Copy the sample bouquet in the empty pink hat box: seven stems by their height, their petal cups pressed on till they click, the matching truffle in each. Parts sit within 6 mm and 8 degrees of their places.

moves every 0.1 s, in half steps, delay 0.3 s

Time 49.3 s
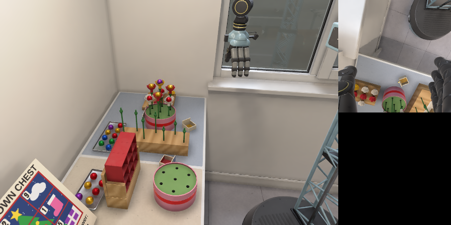C533 R581614543500600500515500401152t500408676i530590678m500590678r470590678e621439520

hold
Ri500503499r500503499
Ri500513494r500513494
Ri500520490r500520490
Ri500527483r500527483
Ri500521485r500521485
Ri500513490r500513490
Ri500507494r500507494
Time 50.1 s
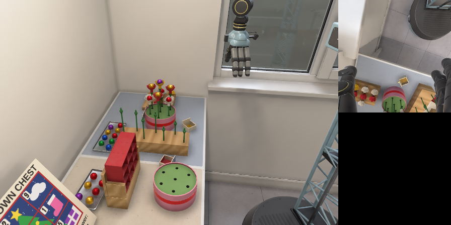C533 R581614543500600500515500401152t500408676i530606671m500590678r470606671e621439520

hold
hold
R500500498i500502498r500502498
R502500498i500503497r500503497 B502500497
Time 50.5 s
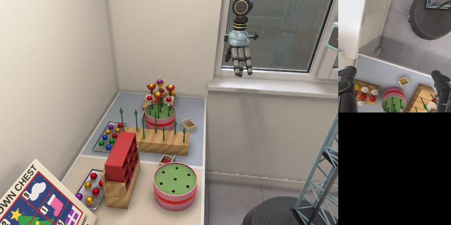C533 R581614543500600500515500401152t500407676i530624658m500590678r470624658e621439520

R504500496500498500500 B504500495
R506500496 B506500492
R506500494500498500500 B507500489
R510498494500498500500 B509500486
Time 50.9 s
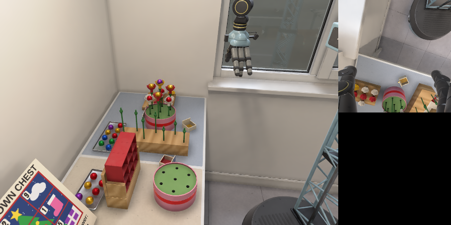C533 R582614543500600500515500401152t500407676i530622659m500590678r470622659e621439520

R508500490500496500500 B511500485
R506500486500494500500 B512500483
R504500482500494500500 B513500481
R506500482500494500500 B515500479
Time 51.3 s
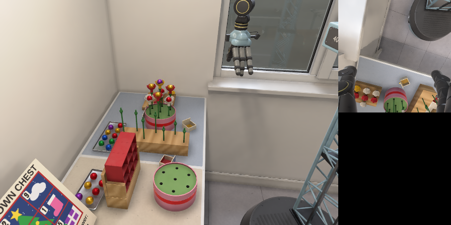C533 R584614544500600500513500401152t500407676i530622659m500590678r470622659e621438521

R506500480500494500500 B516500478
R502500478500494500500 B516500477
R502500476500492500500 B517500476
R504498474500492500500 B517500476
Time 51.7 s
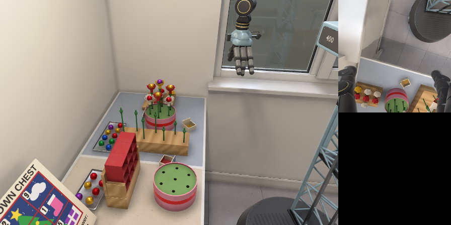C533 R585614545499600500512500401152t500407676i530622659m500590678r470622659e620437523

R500500474500492500500 B517500476
R499500472500490500500 B517500476
R498500474500490500500 B516500476
R496500474500492500500 B515500477
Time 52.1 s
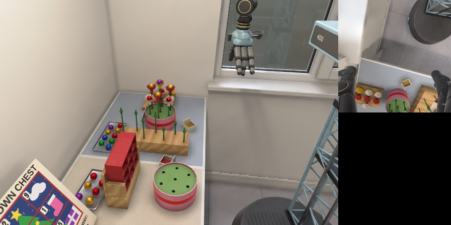C533 R586614546499600500511500401152t500407676i530622659m500590678r470622659e617436524

R496500474498492500500 B515500479
R494500474500492500500 B514500481
R494500476500492498500 B513500482
R494500478500492498500 B511500484
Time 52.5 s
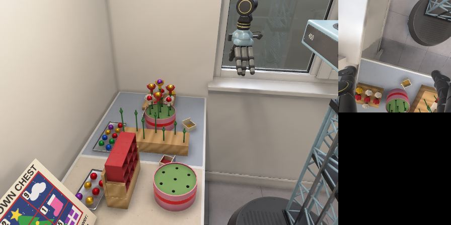C533 R586614546499600500511501401152t500407676i530622659m500590678r470622659e613434525

R494498482500492500500 B510500486
R492498484500494500500 B508500489
R490500484500494500500 B507500492
R488500486 B505500494
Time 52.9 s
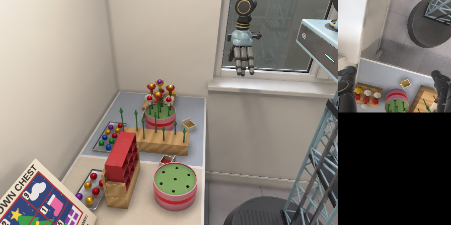C533 R585615545500600500512500401152t500407676i530622659m500590678r470622659e609433526

R490500490500496500500
R492498494
R494500494500498500500
R494500494500498500500
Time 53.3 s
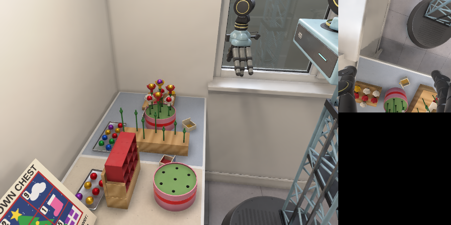C533 R583614544500600500513500401152t500407676i530622659m500590678r470622659e606433526

hold
hold
hold
R482484486t500503500i500503498m500497500r500503498
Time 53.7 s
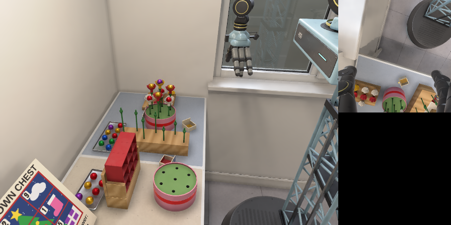C533 R582614543500600500515500401152t500407676i530622659m500590678r470622659e604433525

R461468467t500506500m500494500
R437446449498500500500t500509500m500491500
R423432437t500510500m500490500
R415422430496500500500t500510499m500490499
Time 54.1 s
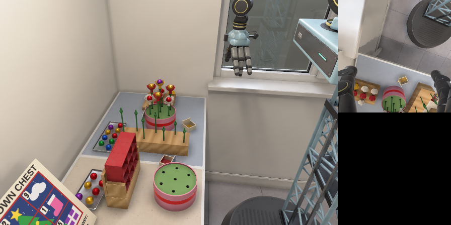C533 R580612541500600500515500401152t500409676i530623658m500588678r470623658e604432524

R411418428t500508499m500490499
R411416428496500498500t500507500m500490500
R411416428494500498500t500506500m500490500
R411416428t500507500m500490500
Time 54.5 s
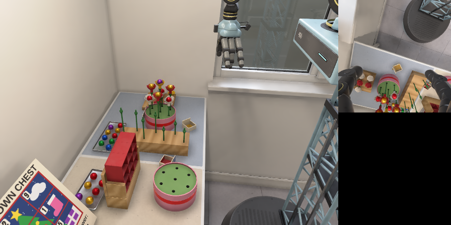C533 R564598528500600499515499401129t500422676i530625657m500574678r470625657e601422512

R411416430t500508500m500489500
R411416428496500500500t500508500m500489500
R409418426494500500500t500508500m500489500
R407420428t500508500m500489500
